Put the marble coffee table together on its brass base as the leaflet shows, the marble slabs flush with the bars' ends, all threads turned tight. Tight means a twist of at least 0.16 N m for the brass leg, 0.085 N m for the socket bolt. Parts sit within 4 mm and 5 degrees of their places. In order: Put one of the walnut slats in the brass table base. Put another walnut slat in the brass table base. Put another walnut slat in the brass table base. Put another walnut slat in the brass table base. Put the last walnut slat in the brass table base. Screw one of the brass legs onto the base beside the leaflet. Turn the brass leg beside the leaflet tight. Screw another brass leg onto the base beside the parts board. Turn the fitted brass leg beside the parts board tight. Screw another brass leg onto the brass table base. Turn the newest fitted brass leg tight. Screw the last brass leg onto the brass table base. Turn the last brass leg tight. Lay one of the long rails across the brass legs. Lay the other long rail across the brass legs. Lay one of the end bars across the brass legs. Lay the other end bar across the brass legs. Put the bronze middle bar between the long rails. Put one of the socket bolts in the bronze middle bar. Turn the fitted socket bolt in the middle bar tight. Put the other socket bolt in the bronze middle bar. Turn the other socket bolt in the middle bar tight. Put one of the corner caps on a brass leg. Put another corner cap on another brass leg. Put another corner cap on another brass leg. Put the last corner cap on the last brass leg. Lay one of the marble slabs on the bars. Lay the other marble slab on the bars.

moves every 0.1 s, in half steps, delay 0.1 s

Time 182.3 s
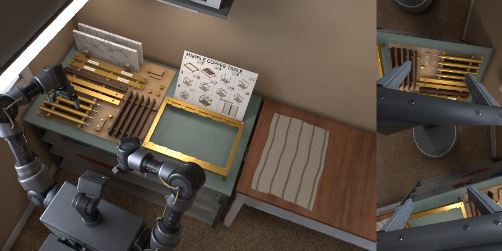C561 R463873402500600500410500543110e514793359 L379875485500600500410500543110e344804431

hold
R500498500 L500496500
R500490500e500490500 L500490500e500490500
R500480500e500478500 L500480500e500480500
R501468498e500468500 L501470498e497468501
R501460498e500460500 L501460498e500460500
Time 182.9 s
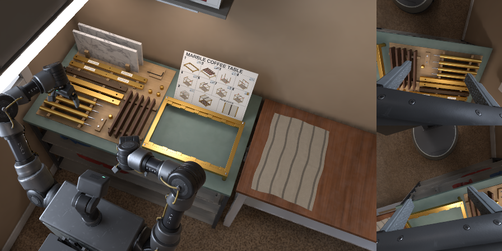C561 R463870402500600500410500543110e514789359 L379872485500600500410500543110e344800431

R500452500e501454498 L500450500e503454499
R500444500e497452495 L500442500e506450495
R500448500e499454496 L500448500e503452497
R500452500e499454497 L501452498e503454499
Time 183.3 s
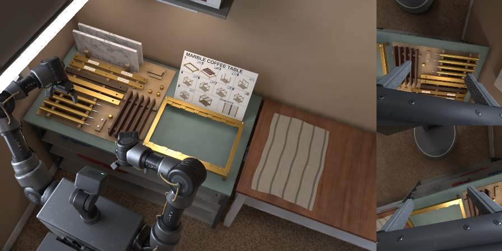C561 R463860402500600500410500543110e514780358 L379862485500600500410500543110e345790430

R500456500e500456500 L500456500e500456500
R500458500e502456501 L500458500e499456502
R500458500e501456503 L500458500e499456502
R500454500e500456500 L500454500e500456500
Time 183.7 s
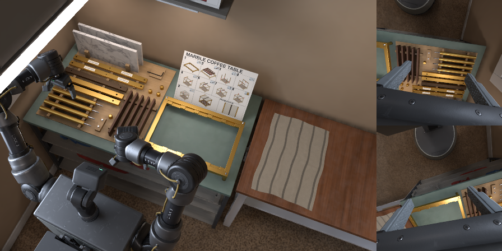C561 R463852402500600500410500543110e514773358 L379854485500600500410500543110e345783430

R501456498e500456500 L500456500e500456500
R501456498e500456500 L500456500e500456500
R500456500e502456501 L500456500e500456500
R500454500e500456500 L500454500e500456500
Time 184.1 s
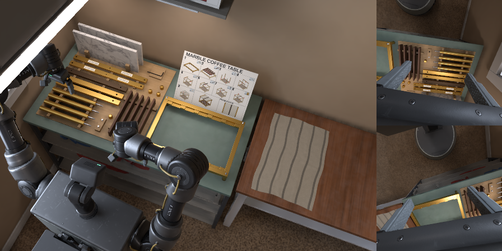C561 R463843402500600500410500543110e514764358 L379845485500600500410500543110e345774430

R500458500e500456500 L501458498e500456500
R500456500e500456500 L501456498e500456500
R500456500e500456500 L500456500e500456500
R500456500e500456500 L500454500e499456502
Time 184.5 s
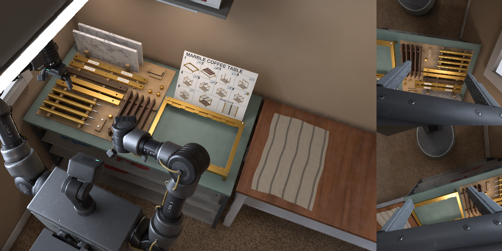C561 R463834402500600500410500543110e514755358 L379836484500600500410500543110e345766430

R500458500e500456500 L500458500e499456502
R501458498e502456501 L500458500e500456500
R500454500e500454500 L500454500e500454500
R500454500e500456500 L501454498e500456500
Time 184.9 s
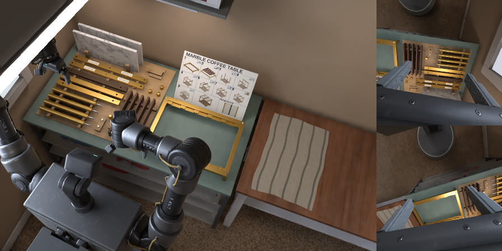C561 R463824402500600500410500543110e514744358 L379826485500600500410500543110e345754430

R500456500e500456500 L501456498e500458500
R501460498e501458503 L500460500e499460502
R501468498e503460505 L500466500e494462505
R500476500e502468507 L500478500e494470505
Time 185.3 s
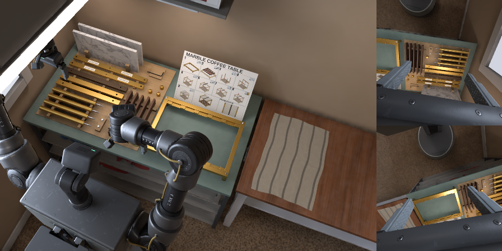C561 R463816402500600500410500543110e514737358 L379818484500600500410500543110e345748430

Re501482504 L500488500e497482501
R500494500
hold
hold
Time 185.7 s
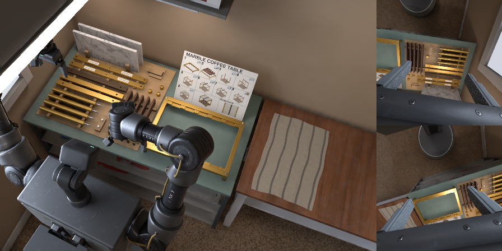C561 R463813402500600500410500543110e514733359 L379815485500600500410500543110e344744431

hold
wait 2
L498498499
L492498500501500498500
L483496501503500497500
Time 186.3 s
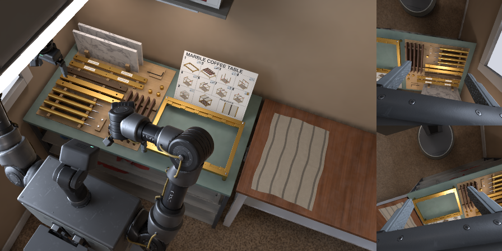C561 R463813402500600500410500543110e514733359 L379815485500600500410500543110e344744430

L473494500503500497500
L463492499506500495500
L454492498506498494500
R500500500 L446494498507500492500
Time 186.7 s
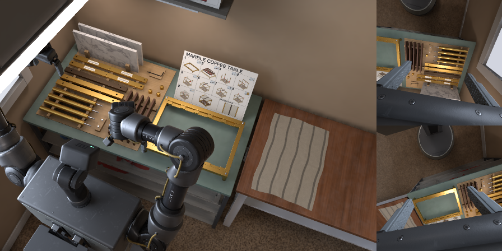C561 R463813402500600500410500543110e514733359 L373814485503600503410502543110e336745427

L440496496507500492500
L435500494509500490500e435518465
L433506494510502488500e430524462
L434512490509504486500
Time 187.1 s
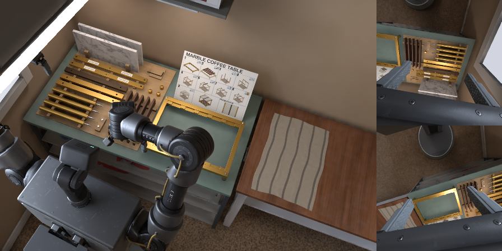C561 R463813402500600500410500543110e514733359 L362813484509599508410505543110e326747423

L435520488509504486500
L439530487509506484500
L447540488511510485500
L457548489512512483500e423574470
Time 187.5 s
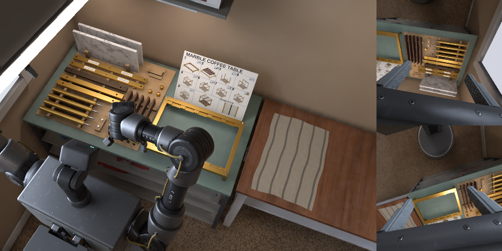C561 R463813402500600500410500543110e514733359 L348818482522597514413513547110e305761414

L471554491512516483500
L490560493512520481500
L510564495513524479500
L530566499515528479500
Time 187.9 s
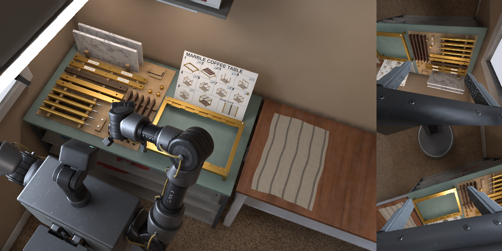C561 R463813402500600500410500543110e514733359 L343828480534592519420518557110e295774410

L547568504514532481500
L562574502514540481500e484610533
L576578498514546483500e497612545
L592576495517552484500e510608555
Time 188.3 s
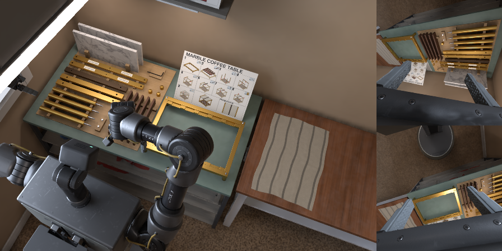C561 R462813402500600500410500543110e514733359 L353844480553583516442522578110e288803416

L607570491519558487500
L623558488523564488500e538582574
L631548484524566491500e553568579
L638532480530568492500e562548582
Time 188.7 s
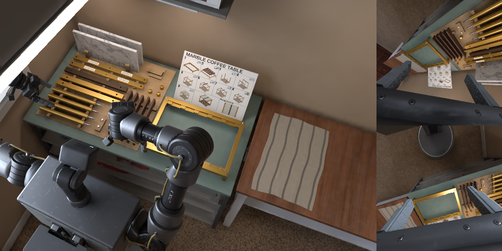C561 R462813402500600500410500543110e514733359 L375858478565576502481513597110e295820431

L638522474531570493500e572532585
L633514468535570496500e580516586
L627506462536570499500e587500584
L617500459539570502500e591480578
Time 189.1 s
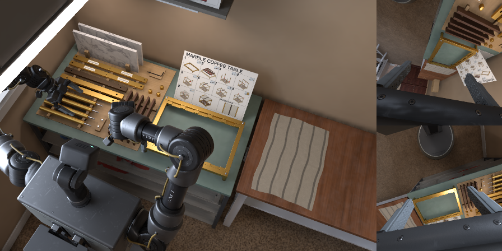C561 R463813402500600500410500543110e514733359 L403862473565575487530490595110e312824449

L602498460539568504500e591466570
L592496461540568506500e594450563
L576496463541566509500e591438551
L563494467541562511500e586430541
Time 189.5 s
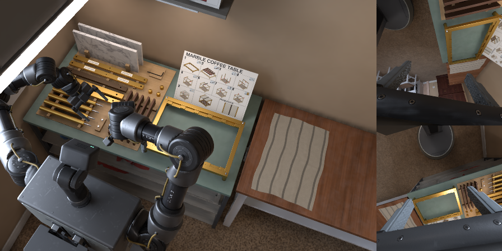C561 R463813402500600500410500543110e514733359 L423862465554582479571470564110e330815461

L549494471540560512500e585424530
L536494478540558514500e581420521
L525496487536552518500e574420512
L517494493536548519500e570420505
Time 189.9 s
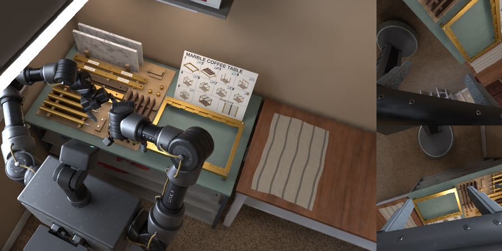C561 R463813402500600500410500543110e514733359 L432861460538591485592465519110e347799466

L509492499534544519500e564422497
L501492504532540518500e555424490
L496490507528534517500e546430485
L495488511526530518500e543436484
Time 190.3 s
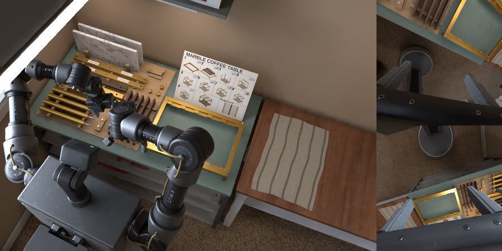C561 R463813402500600500410500543110e514733359 L434860460523597498596477483110e359784464

L492488512522526517500e539442481
L492488512521522515500e533450481
L490488512517518514500e526458483
L491490510514514510500e521466486
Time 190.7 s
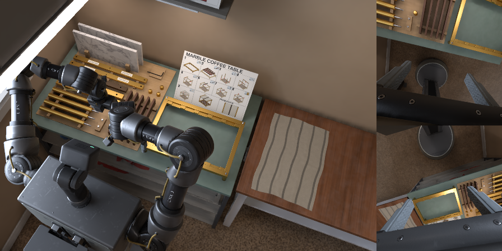C561 R463813402500600500410500543110e514733359 L433858462513599508593490466110e364775462

L493492510510510509500e516474488
L496496507506508506500e511484491
L499496504
hold
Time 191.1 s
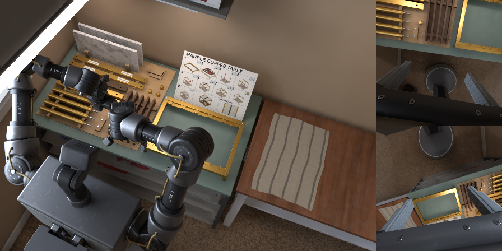C561 R463813402500600500410500543110e514733359 L431856464508599515590500457110e368770459

hold
hold
B501500503
B507500515
B516500533
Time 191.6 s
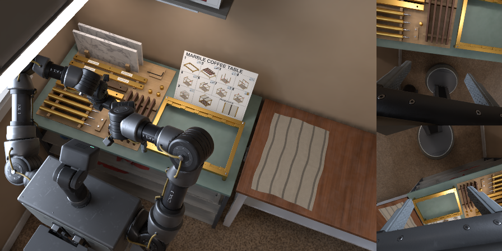C561 R462813402500600500409500542110e514733361 L431856464508599515591500457110e367769459

L496502505 B524501551
L495506511500500500500 B528502559
R495502511 B528502559
B525501551
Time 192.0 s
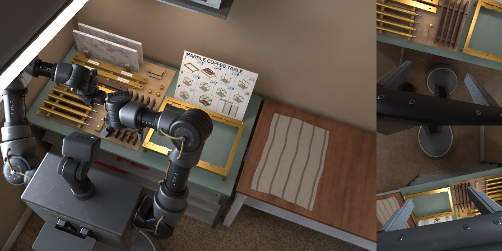C561 R457813414500600500405500531110e513733378 L417856471505598516595500469110e355769458

B518501535
B510500517
L507494490 B511500506
R507498492 L508496494 B523500505
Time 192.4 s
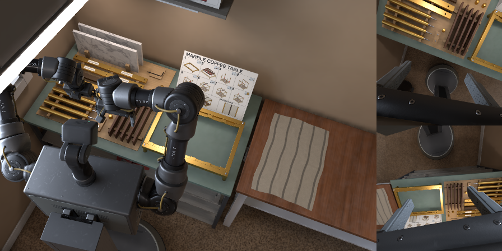C561 R450813425500600500402500520110e511733396 L404856478504598517598500480110e345770459

B539500510
B549501512
B552501514
B546501512
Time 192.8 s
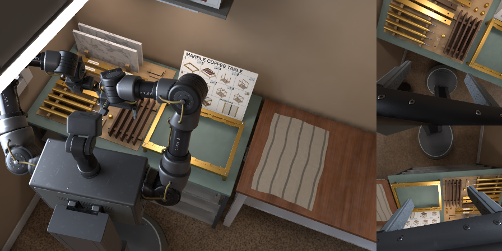C561 R452813437500600501402500518110e512733410 L405855489503598518598500482110e345769469

B532500507
hold
hold
hold
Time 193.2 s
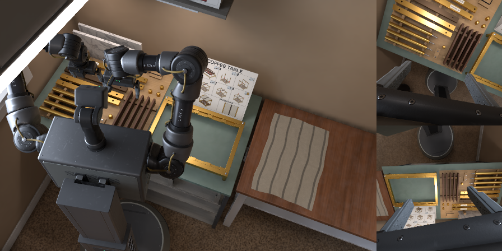C561 R452814457500600499401500516110e514733426 L404857507503599516599500484110e345769481

R497496476
hold
hold
hold
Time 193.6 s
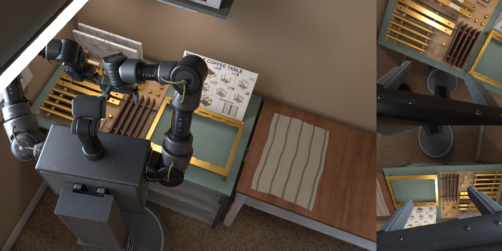C561 R451812449500600501401500516110e513733426 L404855500503598518599500484110e345769480

hold
hold
hold
hold
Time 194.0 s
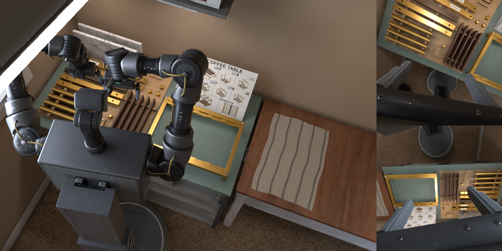C561 R452813454500600499401500516110e513733426 L404857504503599517599500484110e345770481

R512520516493516502460 L513522504500502500460
R524544537484534503460 L532548512498502499460
R539568550477552506460 L550574513497504501460
R547578550472562508461 L562582511500506500460
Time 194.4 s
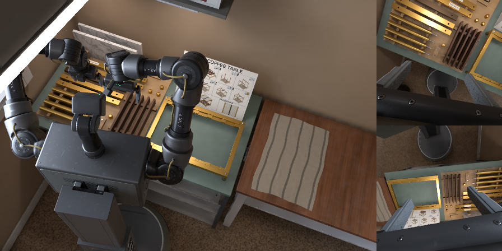C561 R454818455498600494405500530097e518739434 L407862503503599517599500483096e351774485

R551584545470570508500 L566588504502506501460
R548584540472572508500 L567588500502506501460e572558537
R544584541473572506500 L565590501500506500466e574560531
R543582543472570508500 L561590504501506498500e570564526
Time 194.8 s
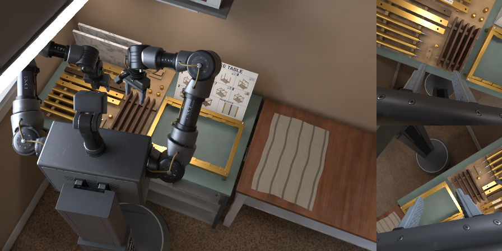C561 R464835465485596478430506571066e532756449 L421880504503599517598501479039e366786493

R542582547472570508500 L563590507501506498500
R542584547472570508500 L565590506501506498500
R544584547470572508500 L566590504500506500500
R544582547470572508500 L564590503502506501500
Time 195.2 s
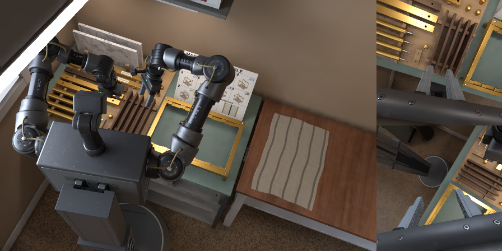C561 R472850473469590471466518592066e544771454 L432896505504599516597500475026e377797496

R544582547473570506500e563590499 L563588505503506499500
R544582547473570506500 L563588505501508498500
R543584549473572506500 L563590507501508498500
R545584552473572506500 L563590505500506500500
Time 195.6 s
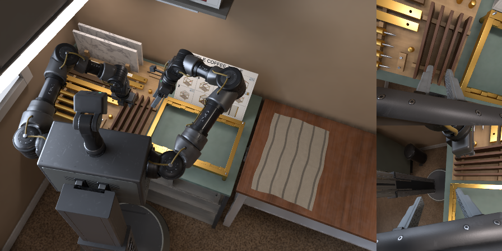C561 R482869484448581474518540590066e560796454 L447917506505599516595500470026e394816495

R545584552473572506500 L563588505502506501500
R547584552472572508500 L563586505503506499500e565582472
R547584552472572508500 L553572506503506499500e544578472
R548584555473572506500 L539556504e531570474
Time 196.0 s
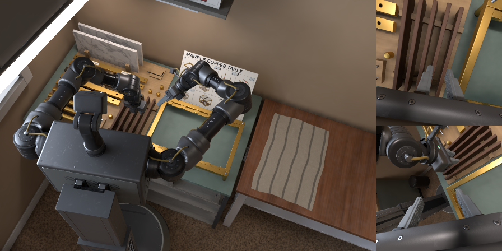C561 R490885494436575486551556566066e567810451 L458933507505599516594500467026e405828491

R547584557473572506500 L520532504e515544484
R549584557473572506500
R550584555473572506500 L499500502
R549582553473570506500
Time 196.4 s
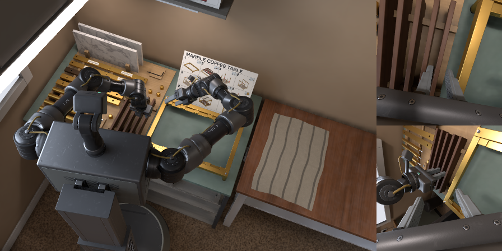C561 R501902505430571506571568521066e571826446 L464941508506598516594500465026e409838488

R543572545477560506500
R533554535484548505500
R518528522491528503500
R505508510
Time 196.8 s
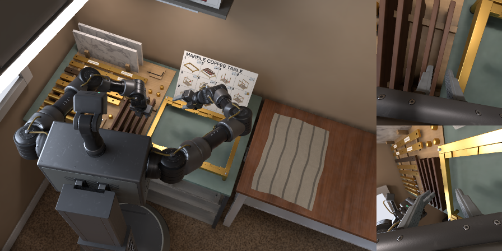C561 R510917513433571523567571479066e572838442 L464940508506598517594500465026e409838488

hold
hold
R498498499
hold
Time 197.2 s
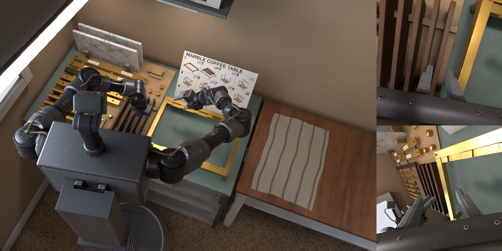C561 R511918515434571525566571475066e571839442 L464940508506598517594500465026e409838488

hold
hold
R497498501
hold
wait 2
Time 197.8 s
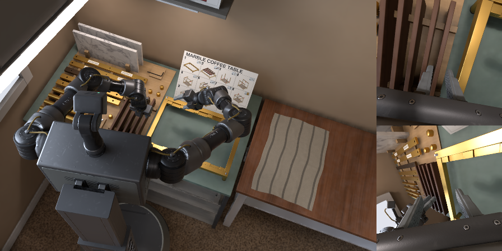C561 R510918515434571525566571475066e571839442 L464940508506598517594500465026e409838488

L500518500
R498500499 L500536500498500499500
L499556497e503550482
R498500499 L498560499e505556478
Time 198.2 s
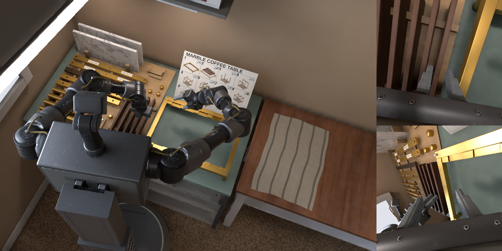C561 R510918515434571525566571475066e571839442 L464945508506599516594500465026e410841487

L499554497
L500538500
L501520498
hold
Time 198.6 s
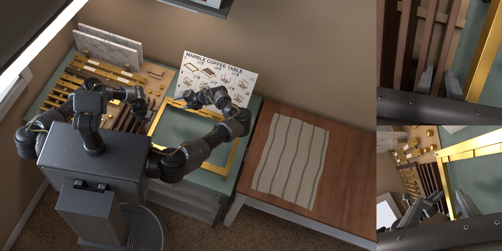C561 R510918515434571525566571475066e571839442 L464955508506599516594500465026e411850483

hold
R500498500501500498500 L497500501500500500474
L499500502
hold
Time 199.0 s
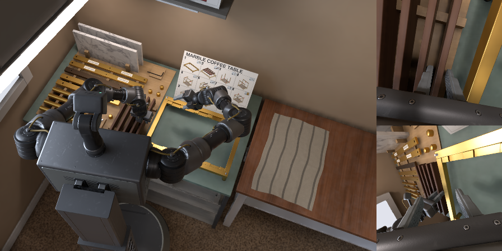C561 R510918515434571525567570475066e571839442 L463955508506599516594500465026e412851482

hold
hold
hold
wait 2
L500476500
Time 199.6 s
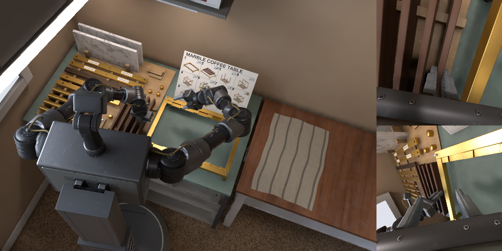C561 R510918515434571525567570475066e571838442 L464955508506599516594500465011e412851482

L501448498
L504416499499500496500
R498500499 L510404495497500491500
L523412493494500479500
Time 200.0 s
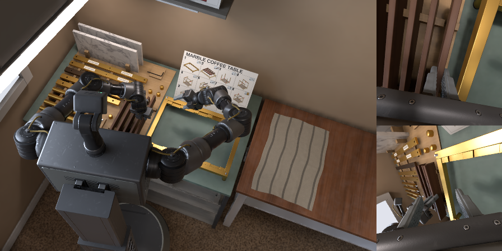C561 R510918515434571525567570475066e571838442 L464944507508598516594498465011e409845486

L538432487489500469500
L547452483486500464500
L550462482486502464500
L553470479486502464500
